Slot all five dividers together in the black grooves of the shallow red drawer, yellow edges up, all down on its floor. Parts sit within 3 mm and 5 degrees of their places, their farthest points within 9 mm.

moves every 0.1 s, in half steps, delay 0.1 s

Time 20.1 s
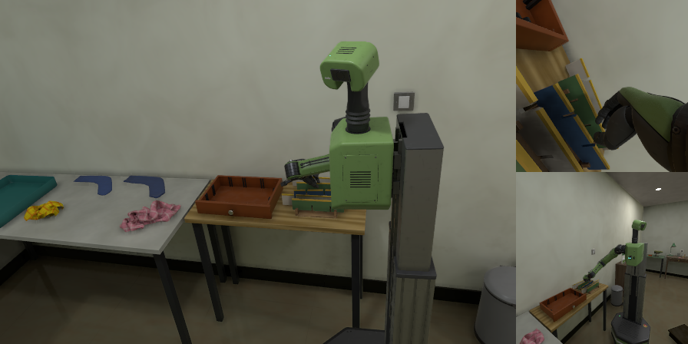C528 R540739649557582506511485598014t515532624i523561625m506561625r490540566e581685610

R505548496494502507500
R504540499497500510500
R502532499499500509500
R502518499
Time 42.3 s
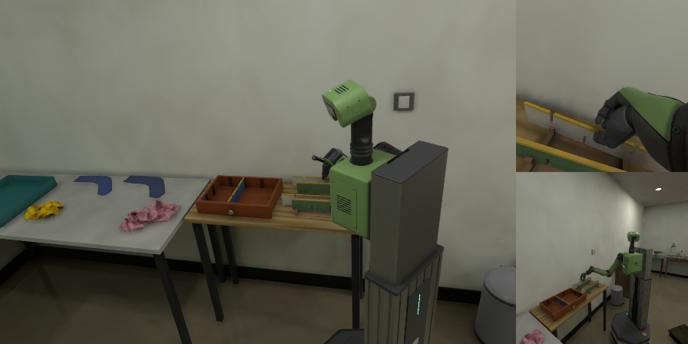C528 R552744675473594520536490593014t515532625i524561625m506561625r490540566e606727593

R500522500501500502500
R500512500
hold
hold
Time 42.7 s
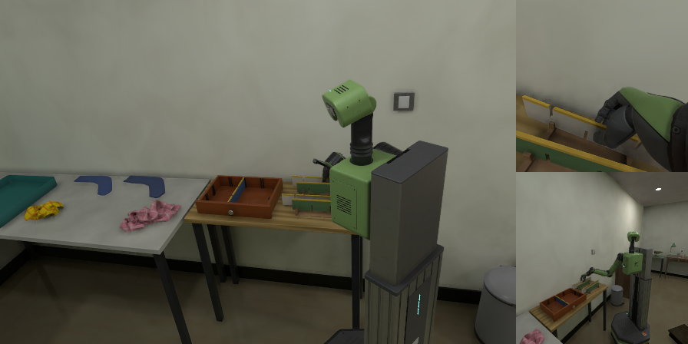C528 R553746675472594520536491593014t515532625i524561625m506561625r490540566e606727591

R500498500500500500500
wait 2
R500500500t500506500i500495500m500495500
hold
Rt500506500i499495500m500495500
Rt500506500i499495500m500495500
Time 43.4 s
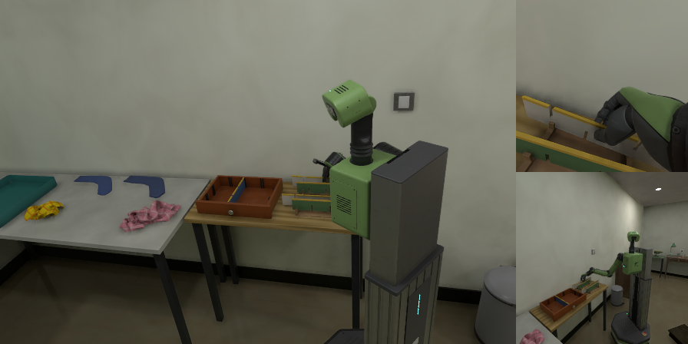C528 R553746675472594520536491593004t515537625i524557625m506556625r490540566e606727591

Rt500504500i500495500m500495500
Rt500503499i500497500m500499500
R500502500t501511496i499497498m500497497r500500499
Rt502518493i498494497m500494496r500500497
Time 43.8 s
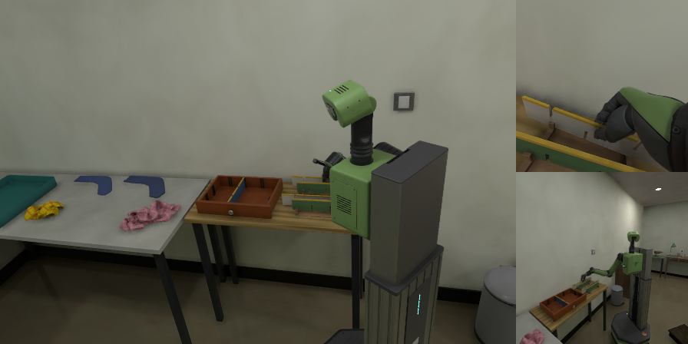C528 R553746675472594520536491593002t515538625i524555626m506555626r490540566e606727591

Rt502523491i498491496m499491495
Rt502521491r500500497
Ri498490496m499490495r500500497
Rt502520492
Rr500500497
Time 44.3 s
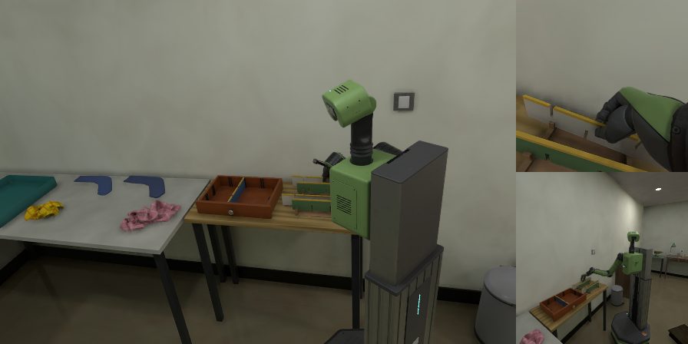C528 R553747675472594520536491593000t515540624i524555625m506555625r490540560e606727591

hold
Rr500501497
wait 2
Rr500499503
Rr500499503
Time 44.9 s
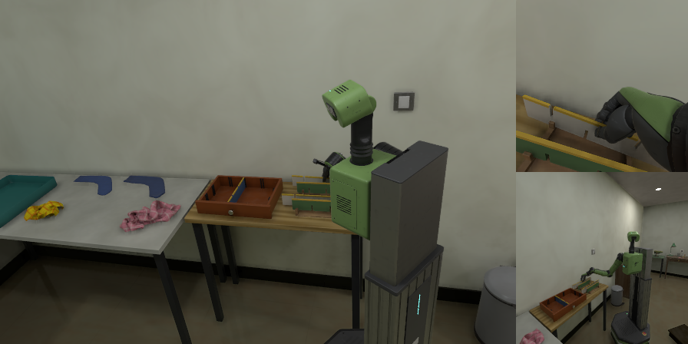C528 R553747675472594520536491593000t515540624i524555625m506555625r490541558e606727591

hold
Rr500498502
hold
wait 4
R500476500502500499500
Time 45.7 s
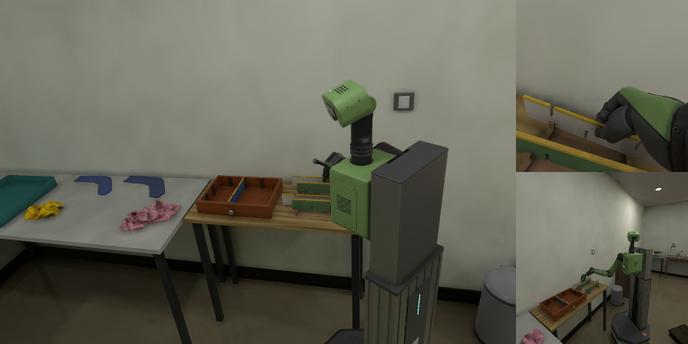C528 R553747675472594520536491593000t515540624i524555625m506555625r490538562e606727591

R498450501503500497500
R497422499505500496500
R497414499504500494500
R499428498504500494500
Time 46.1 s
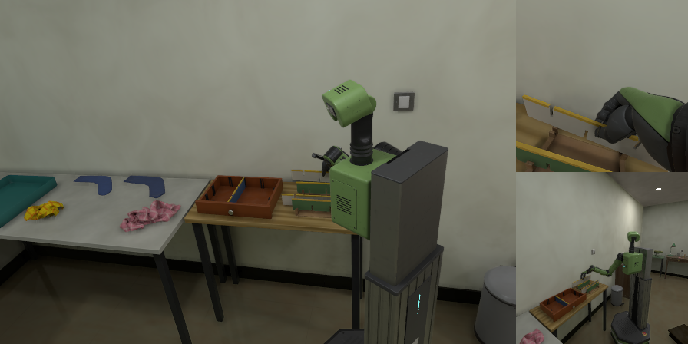C528 R552733675475594523536487592000t515540624i524555625m506555625r490538562e605725596

R500452500
R500478500
hold
hold
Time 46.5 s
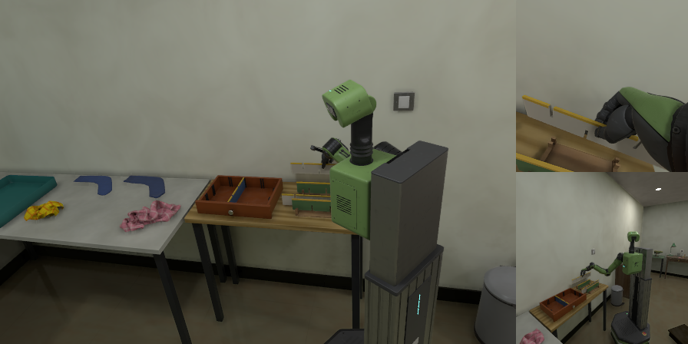C528 R552727676476594524536486592000t515540624i524555625m506555625r490538562e604723598

hold
B500500502
B500500510
B500500522
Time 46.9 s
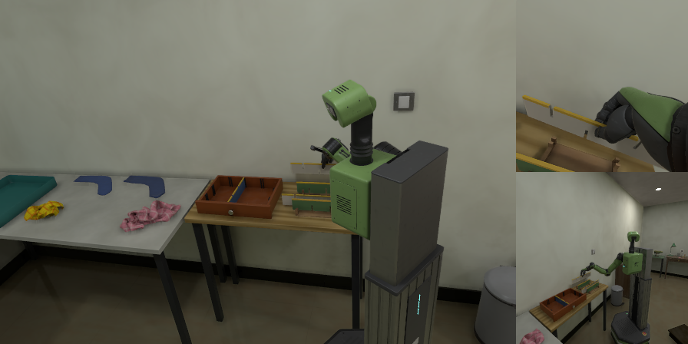C528 R551727675476594524535486592000t515540624i524555625m506555625r490538562e603723599

R497498499 B500500534
B500500545
R497498499 B500500555
B500500564
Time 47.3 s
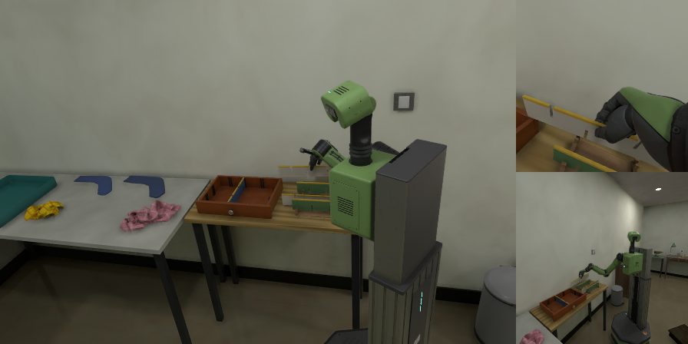C528 R531727672473594521524486596000t515540624i524555625m506555625r490538562e591723602

R497500499 B500500570
B500500576
B500500580
B500500583
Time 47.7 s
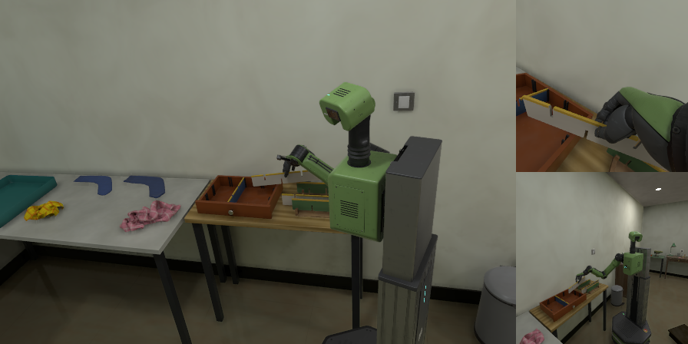C528 R496727660469594514503486599000t515540624i524555625m506555625r490538562e570723604

B500500584
B500500582
B500500580
B500500575
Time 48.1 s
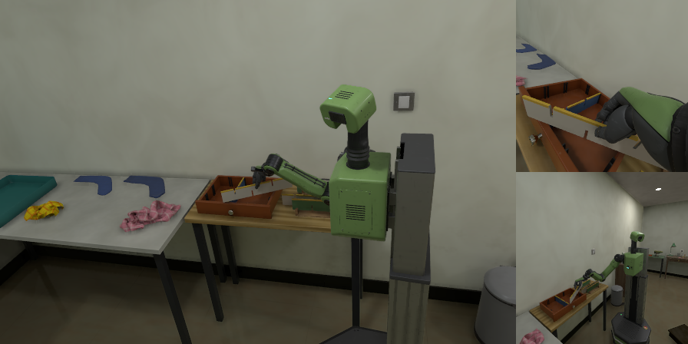C528 R462727638467594507480486597000t515540624i524555625m506555625r490538562e547723602

B500500570
B500500562
B500500553
B500500542
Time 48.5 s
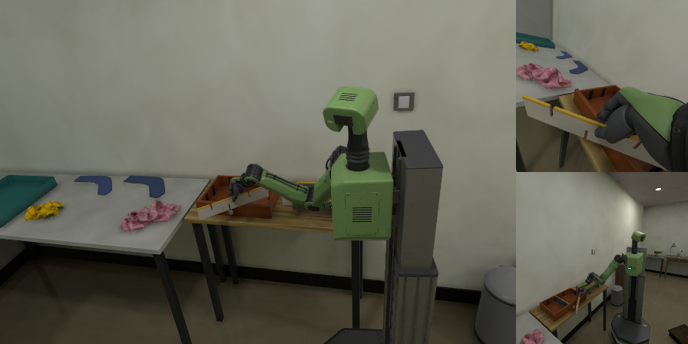C528 R439727617466594501463486592000t515540624i524555625m506555625r490538562e529723596

B500500532
R503500501 B500500520
hold
R503498501
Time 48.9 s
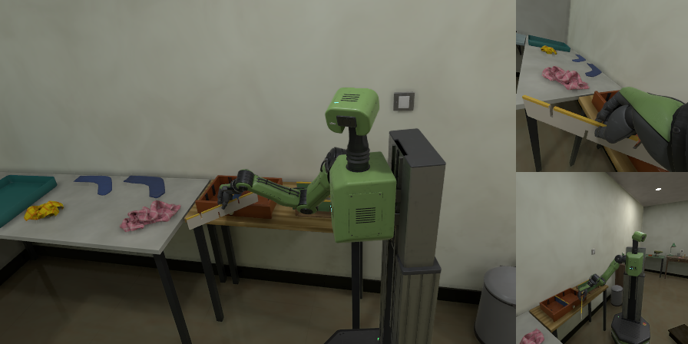C528 R432727608466594499457486589000t515540624i524555625m506555625r490538562e524723593

hold
hold
hold
R503494520500508500500
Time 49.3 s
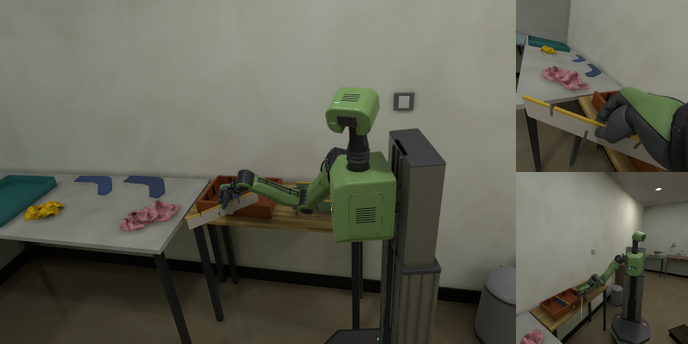C528 R433727608466594499457486589000t515540624i524555625m506555625r490538562e524723594

R506490545501516502500
R509488569501524502500
R513490585501530502500
R516496594501532502500
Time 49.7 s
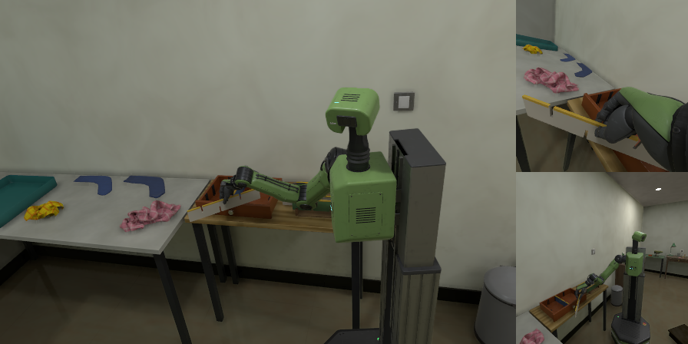C528 R434725621466594504472485595000t515540624i524555625m506555625r490538562e524718599

R518500598500534500500
R521502601500534500500
R523502602500534500500
R525500602501534502500
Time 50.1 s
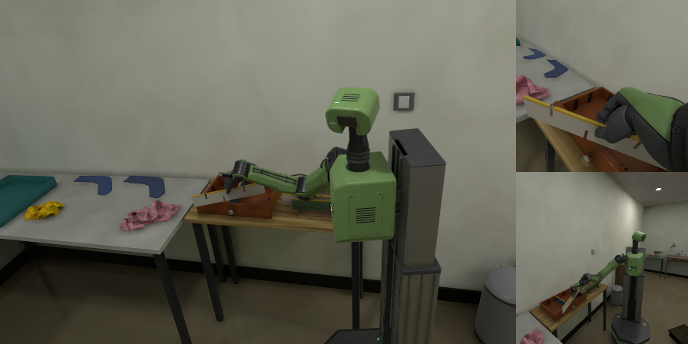C528 R437726642467594512495486599000t515540624i524555625m506555625r490538562e524712606

R529496600499532503500
R530496598499532503500
R532498597498530501500
R534504590498528501500
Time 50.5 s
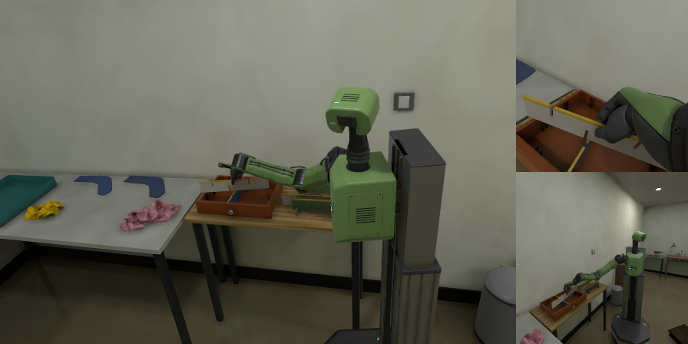C528 R443726663470594518517487598000t515540624i524555625m506555625r490538562e522705611

R534510579498524501500
R530514563498520501500
R524512547498514501500
R515508524498508501500
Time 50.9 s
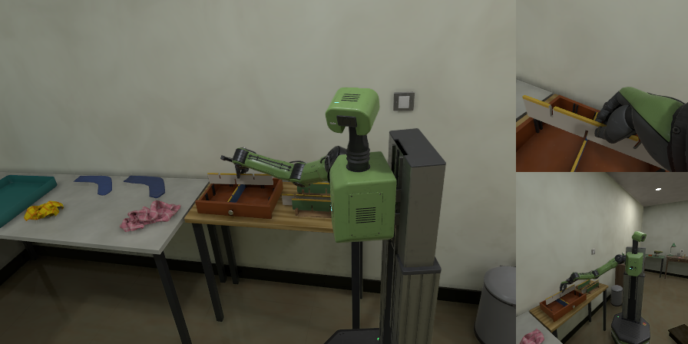C528 R448728676472594520531489594000t515540624i524555625m506555625r490538562e521701613

R507502508500504500500
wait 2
R502498499
hold
R498502494
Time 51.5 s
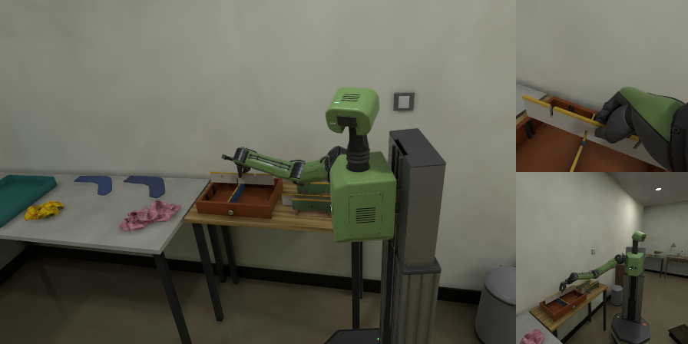C528 R449729678472594520533489594000t515540624i524555625m506555625r490538562e521701614

R496506491
R496512491498500501500
R499516496
R500516500
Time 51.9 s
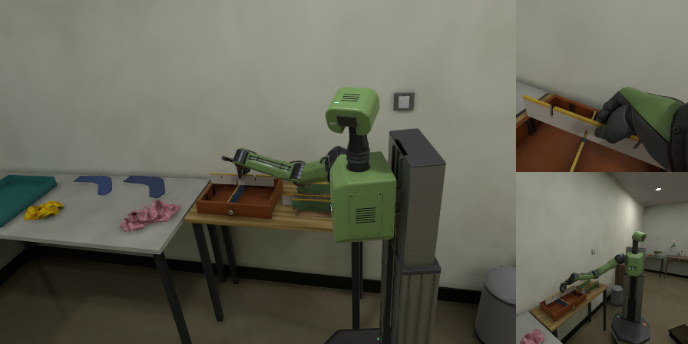C528 R449731676472594519533490594000t515540624i524555625m506555625r490538562e521702613

R500514500
R499510498
R499510498
R500506500500500500500
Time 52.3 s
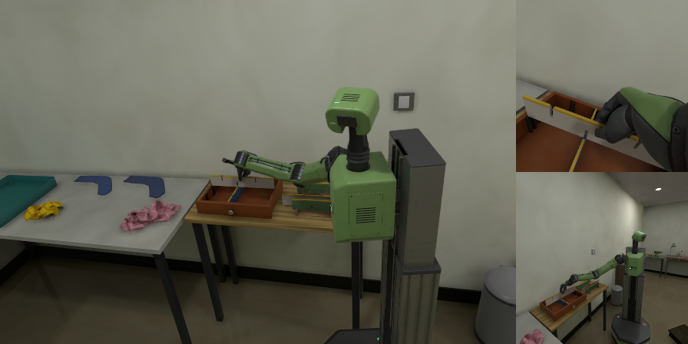C528 R449734676472594519533491594000t515540624i524555625m506555625r490538562e522703613

hold
hold
R496502500501500504500
R492504501500500506500
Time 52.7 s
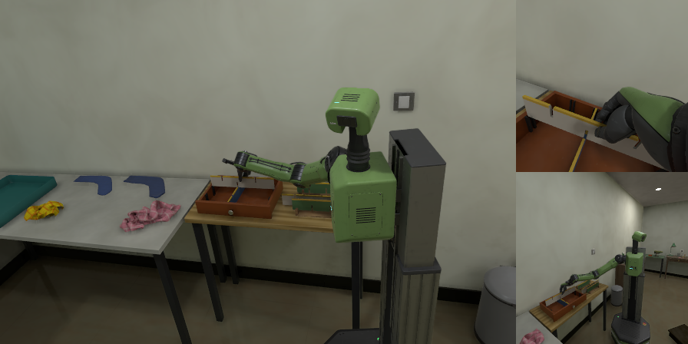C528 R449734677471594519533491594000t515540624i524555625m506555625r490538562e522703613

R492508501500500506500
R496510500
R507512495501500497500
R516512492501500491500
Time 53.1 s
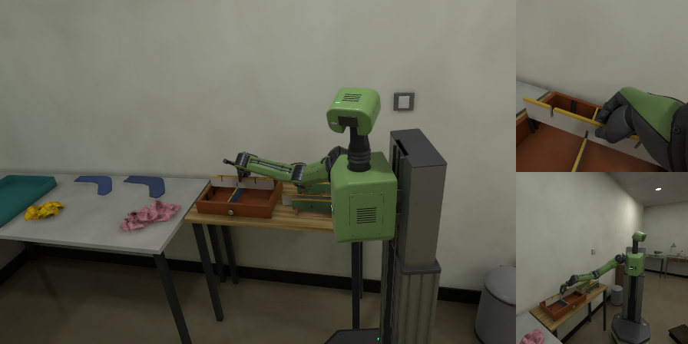C528 R448735676469593520533491594000t515540624i524555625m506555625r490538562e522703612

R513516495500500494500
R504522500500500500500
R493520505498500507500
R484514508497500510500
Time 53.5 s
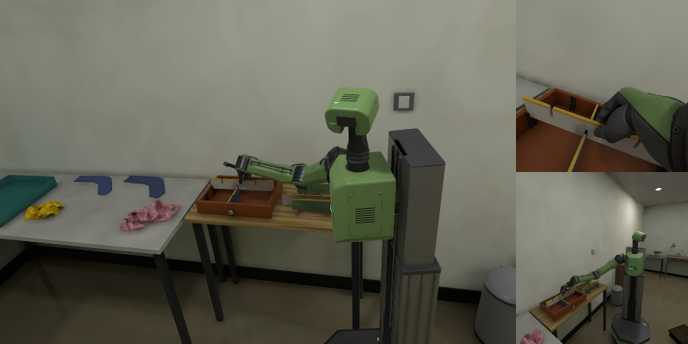C528 R449738676469593520532491594000t516540624i524555625m507555625r490538562e523704612

R485514506
R494516500
R509514496501500497500
R516508492502500493500
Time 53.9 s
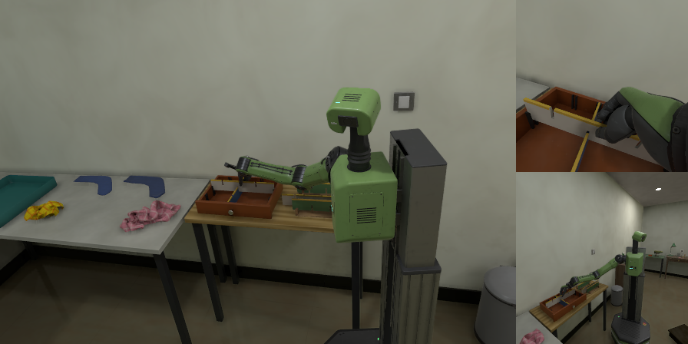C528 R448741676467593519533492594000t514540624i524555625m506555625r490538562e523705611

R513506495
R506508498499500498500
R500510500499500503500
R496508501
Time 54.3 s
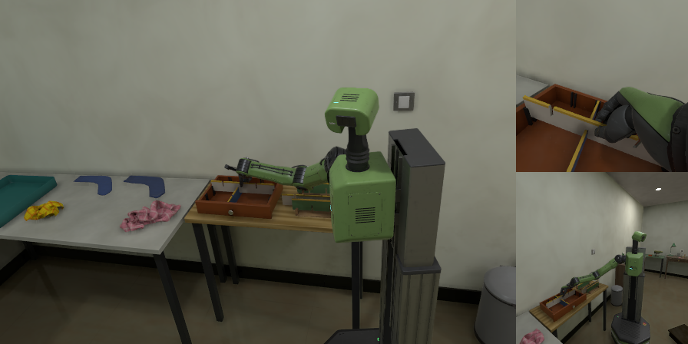C528 R449742676468593519532492594000t516541624i525555625m507556625r490538562e524706611

hold
R498504501498502501500
hold
R500500500500500500500
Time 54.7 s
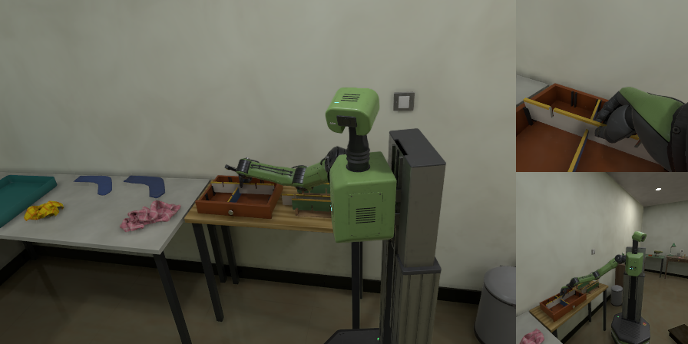C528 R449743676468593519533493594000t515541624i524555625m507555625r490538562e523706611

R502502499
R502510499e503510501
R502524499e500524500
R500536500e500536500
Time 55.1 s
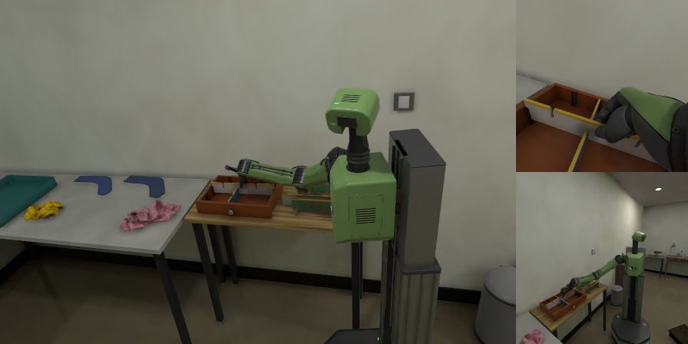C528 R449744676467593519533492594000t515541624i524555625m507555625r490538562e523708611

R500534500e500534500
R500520500
hold
hold
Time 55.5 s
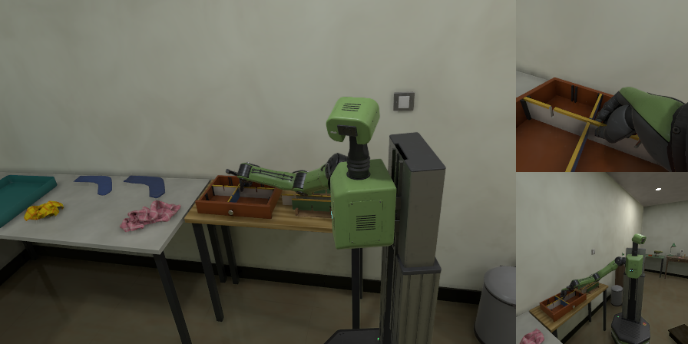C528 R449748676467593519533492594000t515541624i524555625m507555625r490538562e523712611

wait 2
Rt501511496i499494498m499494497r500499501
R500504500t500501500i500499500m500499500r500499500
Rt500499500i500501500m500501500r500501500
R500502500t500497500i500503500m500503500r500501499
Rt500497500i500504500m500504500
Rt500494500i500505500m500505500r500500501
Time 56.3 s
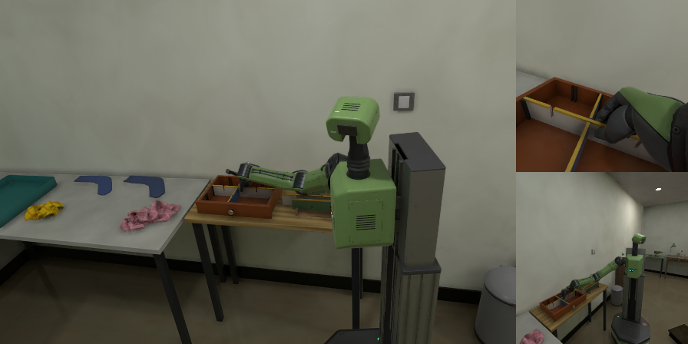C528 R449749676468593519533492594005t515538625i525557626m506558625r490538562e523712611

Ri499503500m500502500r500501503
Rm500501500
Rr500501503
Rr500501502
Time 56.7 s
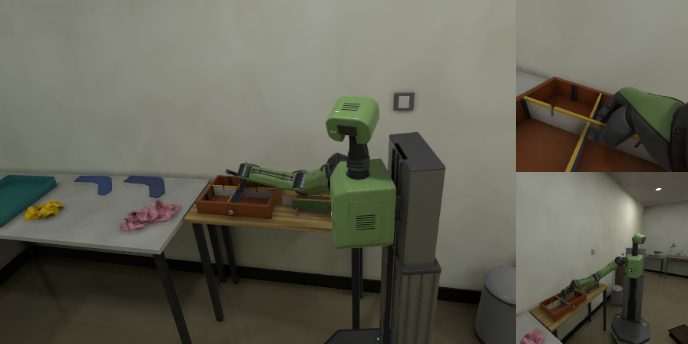C528 R449749676468593519533492594013t515533625i524561626m506561625r490539565e523712611

R502494499
R502480499e502482499
R500464500e500464500
R500454500e500454500
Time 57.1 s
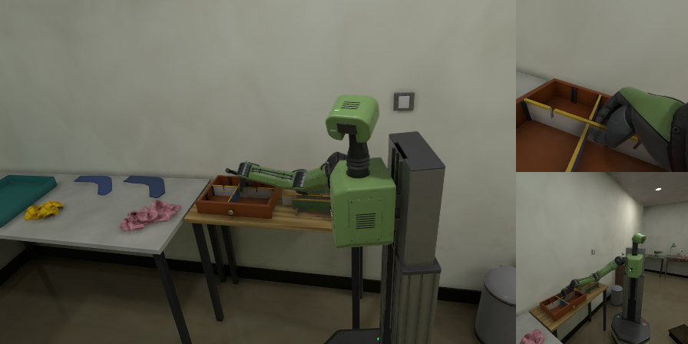C528 R448745676468593519533492594013t515533625i524561626m506561625r490540566e523708611

R501458497e500456500
R502466499e502464499
R500484500
hold
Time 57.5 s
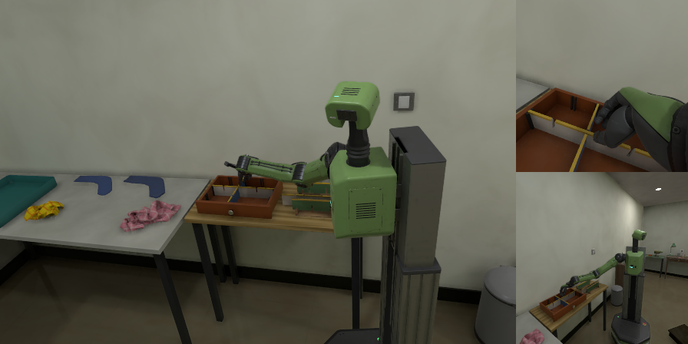C528 R449738676468593519533492594013t515533625i524561626m506561625r490540566e523701611

hold
hold
hold
R503492480503498497500
R507486457504494494500
